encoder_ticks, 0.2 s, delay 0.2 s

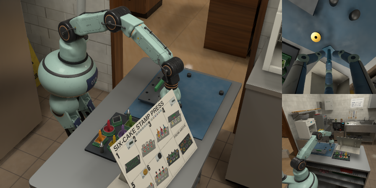R joints 25 51 58 2 65 -17, 590 -276 65, 0 -1 -100, 99 -15 0, 24, tips 0 -20 147, 17 10 146, -17 10 146. Torso joints 303. Base. Camera 859 -1611 1211, -23 76 -61, 95 30 2
2330,2632,2704,2076,2792,1854,24,0,-20,147,17,10,146,-17,10,146,303,0,0,2048

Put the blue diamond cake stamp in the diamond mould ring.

2330,2632,2705,2076,2791,1854,10,0,-12,147,11,6,147,-11,6,147,303,0,0,2048
